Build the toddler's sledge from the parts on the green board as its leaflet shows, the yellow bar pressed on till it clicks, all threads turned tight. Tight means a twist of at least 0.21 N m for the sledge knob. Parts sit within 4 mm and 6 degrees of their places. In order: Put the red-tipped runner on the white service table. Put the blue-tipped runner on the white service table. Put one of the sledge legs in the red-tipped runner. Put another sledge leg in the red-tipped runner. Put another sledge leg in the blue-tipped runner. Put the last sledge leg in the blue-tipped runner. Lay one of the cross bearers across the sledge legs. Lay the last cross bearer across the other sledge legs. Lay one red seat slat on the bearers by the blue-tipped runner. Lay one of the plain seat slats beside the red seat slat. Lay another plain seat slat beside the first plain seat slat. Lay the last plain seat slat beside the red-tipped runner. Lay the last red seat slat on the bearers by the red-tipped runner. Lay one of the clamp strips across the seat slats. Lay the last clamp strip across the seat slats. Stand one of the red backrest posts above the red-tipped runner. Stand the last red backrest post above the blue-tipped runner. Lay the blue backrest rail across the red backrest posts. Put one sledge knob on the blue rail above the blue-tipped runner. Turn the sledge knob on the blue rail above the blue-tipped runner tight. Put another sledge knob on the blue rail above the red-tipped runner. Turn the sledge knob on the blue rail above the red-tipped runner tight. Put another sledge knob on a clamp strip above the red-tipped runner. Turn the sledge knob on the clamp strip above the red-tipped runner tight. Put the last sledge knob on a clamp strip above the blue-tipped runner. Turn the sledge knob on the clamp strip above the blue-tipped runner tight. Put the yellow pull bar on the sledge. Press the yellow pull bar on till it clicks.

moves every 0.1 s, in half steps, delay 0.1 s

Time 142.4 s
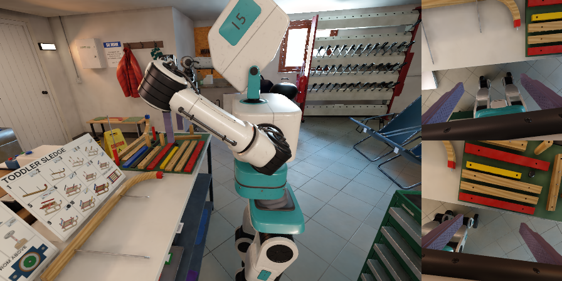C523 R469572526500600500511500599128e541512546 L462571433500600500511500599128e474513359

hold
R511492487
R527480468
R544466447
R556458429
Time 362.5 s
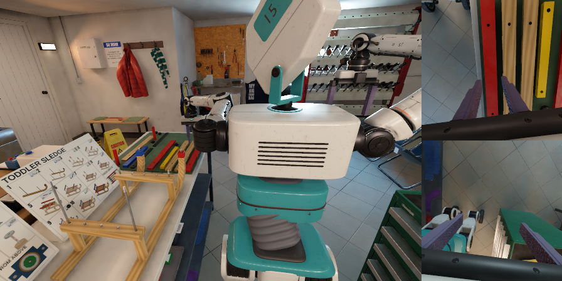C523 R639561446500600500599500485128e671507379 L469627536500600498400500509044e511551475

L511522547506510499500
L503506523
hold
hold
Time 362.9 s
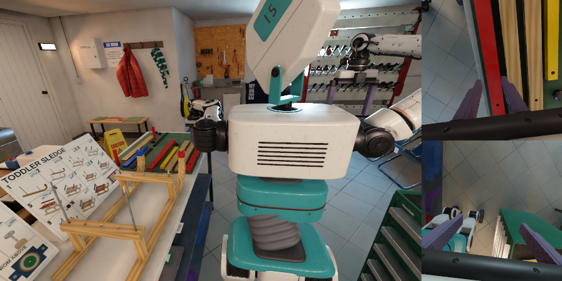C523 R639561446500600500599500485128e671507379 L473633546500600499401500517044e501558477

hold
hold
L498526503
L496550502
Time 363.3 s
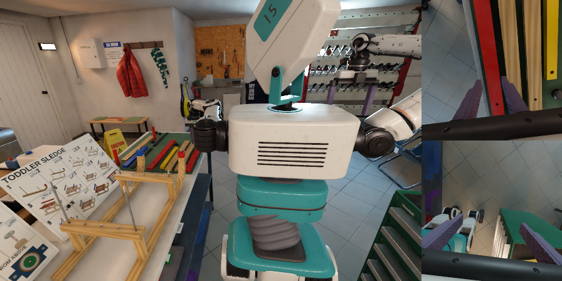C523 R639561446500600500599500485128e671506379 L472632546501600500401501517044e501558477

L494550501
L497538501
L499534502
L501532503500500500500
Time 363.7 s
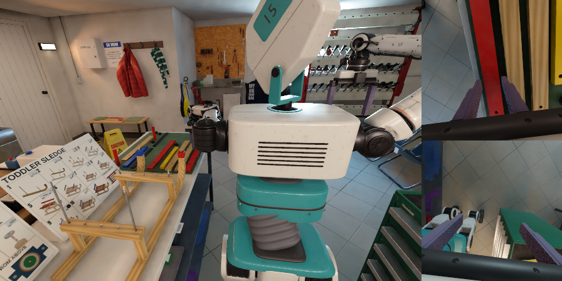C523 R639561446500600500599500485128e671506379 L472642547501600500401500517044e498564477

L500520500
L500506500
hold
L500500500500500500460
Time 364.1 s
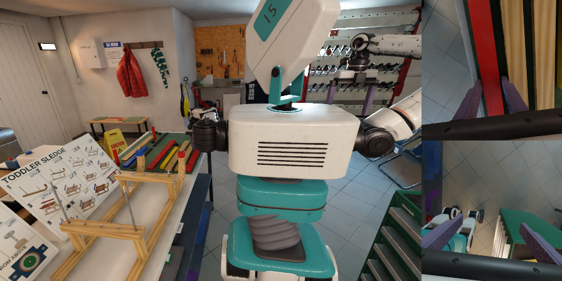C523 R639561446500600500599500485128e671507379 L472647547501600500401501517044e496567477

L500500500500500500460
L500500500500500500460
hold
L500500500500500500463
hold
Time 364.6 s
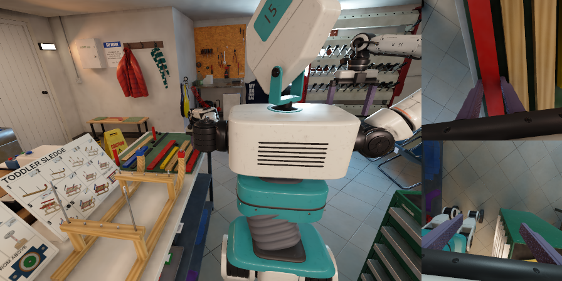C523 R639561446500600500599500485128e671507379 L472647547501600500401501517037e496567477

hold
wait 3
L500476500
L500454500
L500446500
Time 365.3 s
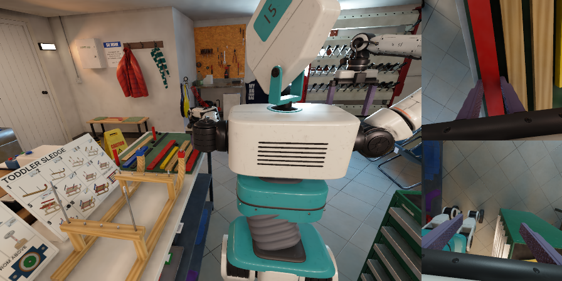C523 R639561446500600500599500485128e671507379 L472643547501600500401501517037e497566477

L498454499e504468500
L500472500
L501490498
hold
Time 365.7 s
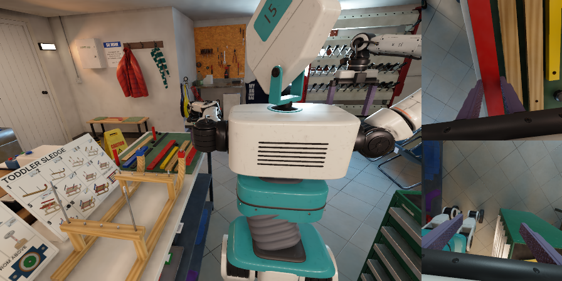C523 R639561446500600500599500485128e671506379 L472636547501600500401501517037e499559477

hold
L490466494500508500500
L474432484500514500500
L465408469500514500500
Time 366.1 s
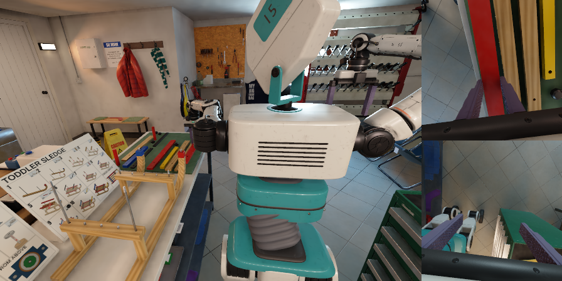C523 R639561446500600500599500485128e671506379 L470631546501600501402501521037e500558477

L457402452499512502500
L452404437497510501500e523432486
L449412426497508501500
L447422418
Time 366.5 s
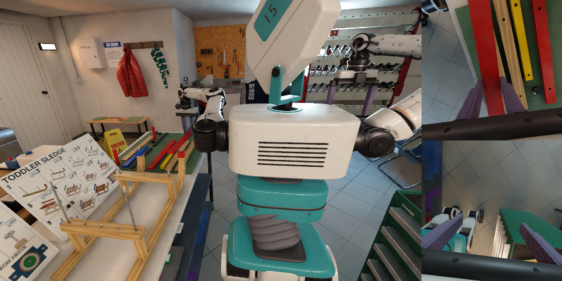C523 R639561446500600500599500485128e671506379 L460610535501600501404500529037e505544475

L448428412
L449432408497498501500e506450483
L448434405497496501500e498446480
L447438402497494501500
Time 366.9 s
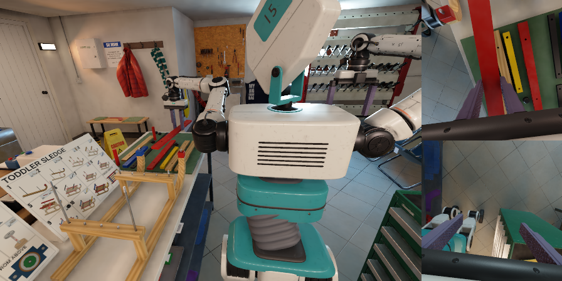C523 R639561446500600500599500485128e671506379 L448594515501600501405500530037e509532471

L446440401497494501500
L448440402497494501500e481458481
L449442400497490501500e478456479
L450446394497486501500e475460480
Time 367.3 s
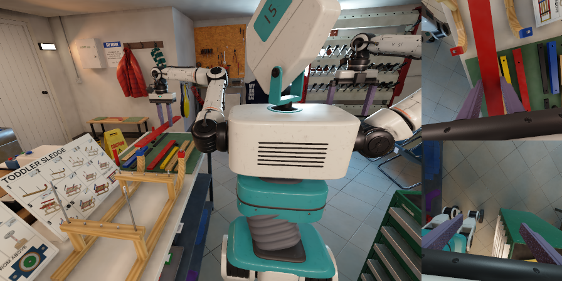C523 R639561446500600500599500485128e671507379 L437581493501600501403500525037e507522467

L451452392497486501500e472464481
L454460392497488501500e470466479
L454466387497488501500e466466479
L454472385e461466476
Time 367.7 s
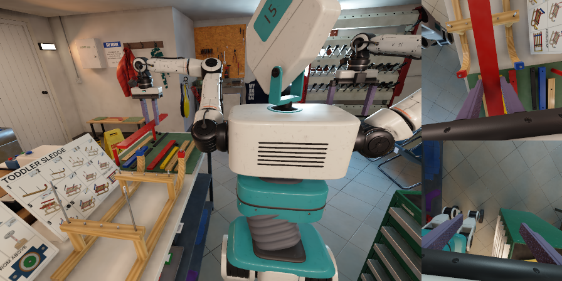C523 R639561446500600500599500485128e671506379 L425570466500600501401500514037e499511460

L455478390e456466473
L460484408497502501500e462472474
L470488430497504501500
L484494462
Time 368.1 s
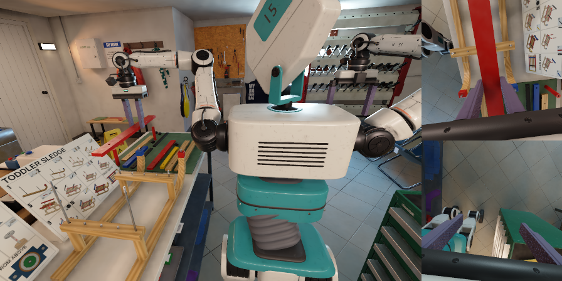C523 R639561446500600500599500485128e671506379 L417566447501600501401501515037e492505456

hold
hold
hold
L477498472
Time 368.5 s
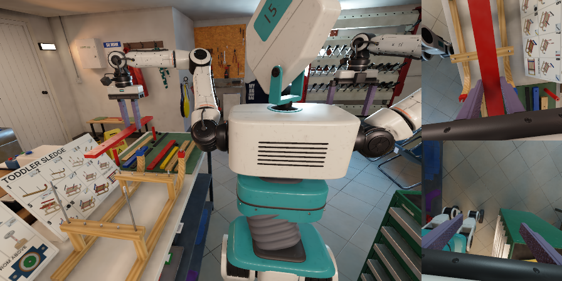C523 R639561446500600500599500485128e671506379 L416566444501600500401501516037e490504455

L452498440
L434500420e428480460
L425500407e418480450
L423500403e416488446
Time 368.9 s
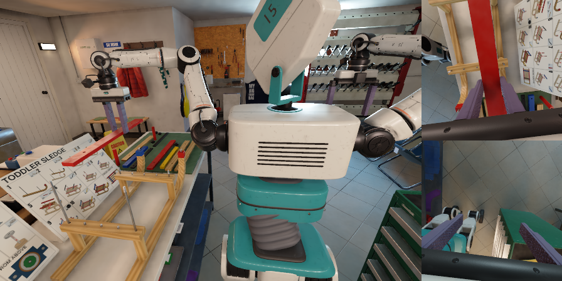C523 R639561446500600500599500485128e671507379 L404566431501600500401501516037e479502450

L426504410e418504457
L450518436e439520484
L475530468e468520502
L490530489e489512507
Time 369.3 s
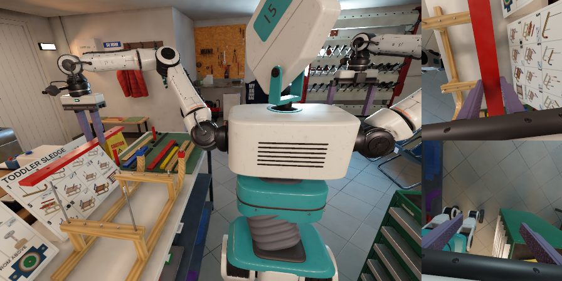C523 R638561446500600500599500485128e671507379 L391569414501600500401501516037e462502441

L497524498499500502500e498506508
L501514498e501504506
Le501502503
hold
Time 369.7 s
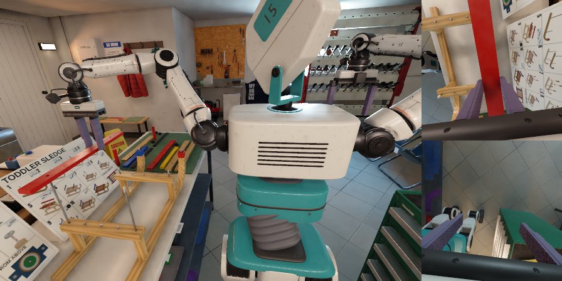C523 R639561446500600500599500485128e671507379 L390574413500600500401500516037e460504442

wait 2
L502500501
L501502503
L499504502
L500506500
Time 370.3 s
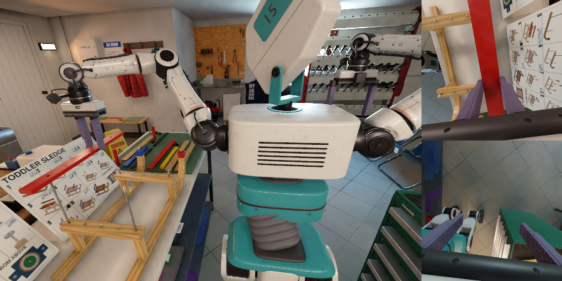C523 R639561446500600500599500485128e671506379 L390574413500600500401500516037e460504442

L500508500
L500508500
L501508498
L500508500
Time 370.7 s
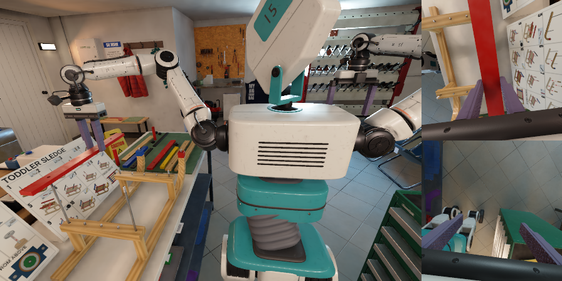C523 R639561446500600500599500485128e671506379 L391575413500600499401500516037e460505443

hold
L502500501502500501500
L502498501
hold
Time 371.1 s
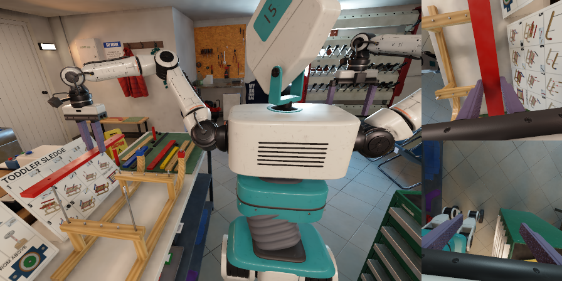C523 R639561446500600500599500485128e671506379 L391576413500600500401500516037e460505443

hold
L500504500
L500508500
L502508501
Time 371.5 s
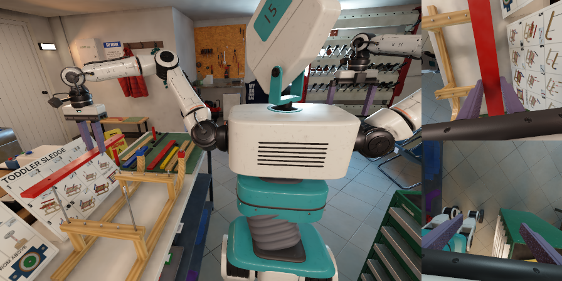C523 R639561446500600500599500485128e671506379 L391577413500600500401500516037e460505443

L502508501
L499508502
L499508502
L499508502
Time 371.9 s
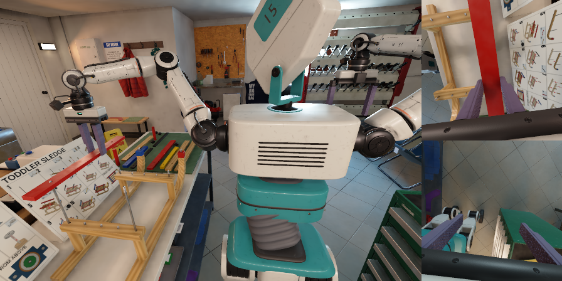C523 R639561446500600500599500485128e671506379 L391579413500600500401500516037e459506443

L499508502
hold
L502502501
hold
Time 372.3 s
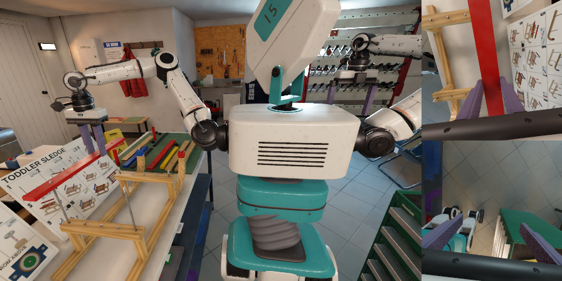C523 R639561446500600500599500485128e671506379 L391580413500600499401500516037e459506444

hold
L501492503
L501486503
L501488503
hold
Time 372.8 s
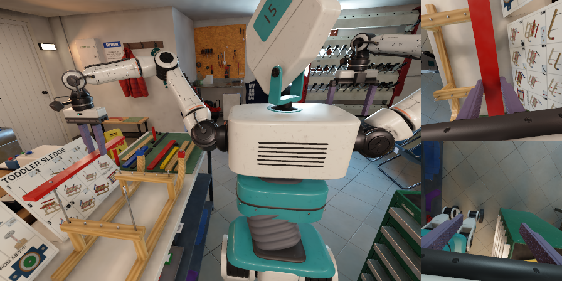C523 R639561446500600500599500485128e671506379 L391579413500600501401500516037e459506443

L500496500
hold
hold
hold
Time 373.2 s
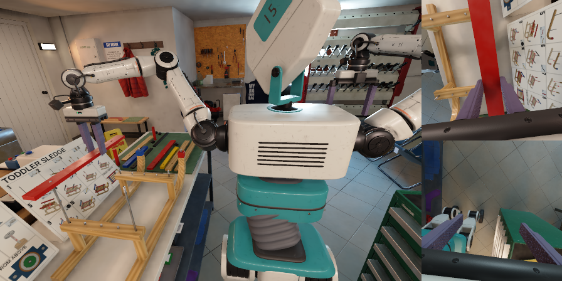C523 R639561446500600500599500485128e671506379 L391578413500600501401500516037e459506443

L499502502
L499506502e501498498
L502508501
L502508501
hold
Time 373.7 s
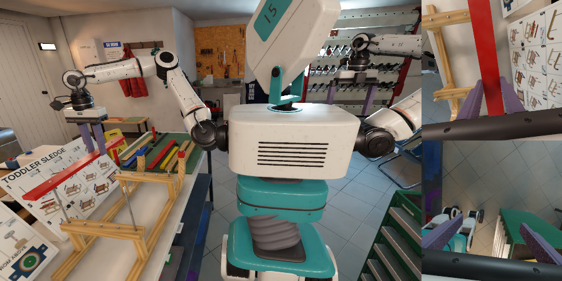C523 R639561446500600500599500485128e671506379 L391579413500600500401500516037e460505443

hold
hold
L497494501
L494488501
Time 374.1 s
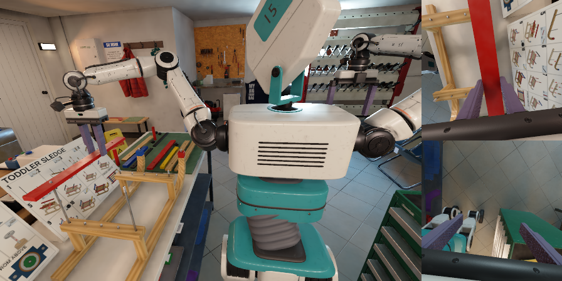C523 R639561446500600500599500485128e671506379 L391580413500600500401500516037e460506444

L497488501500498500500
hold
L500498500
hold
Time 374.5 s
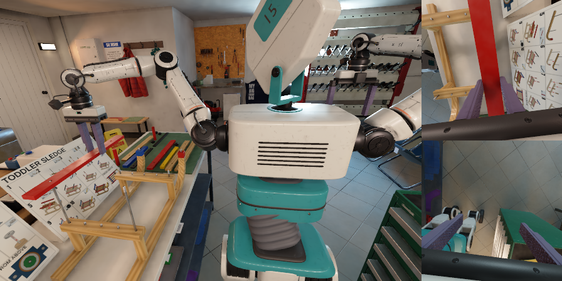C523 R639561446500600500599500485128e671506379 L390578413500600500401500515037e459505443

L500500500
L500502500
L498502499
L498504499
L500508500
L500510500
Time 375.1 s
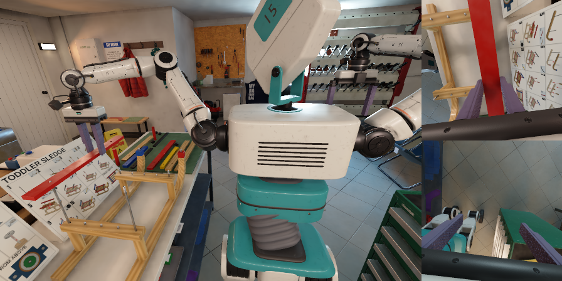C523 R639561446500600500599500485128e671506379 L390579413500600500401500515037e459506443

L500508500
hold
hold
hold
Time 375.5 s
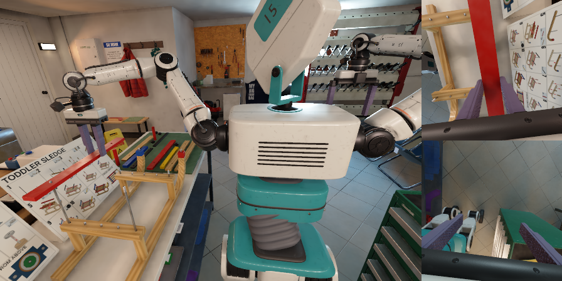C523 R639561446500600500599500485128e671506379 L390580413500600499401500515037e459507444

L500494500
L500488500
L501488498502502501500
L504492498
